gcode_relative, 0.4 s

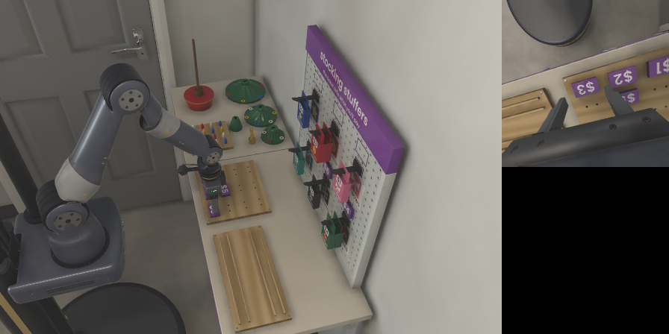R 465 99 56, 0 0 -100, 2 100 0, 69. Base. Camera 336 -869 1177, 18 68 -71, 97 -26 0

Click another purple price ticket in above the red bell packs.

G91 G1 X0.1 Y0.9 Z-33.1 A-0.5 B0.2 C0.0 S68.7
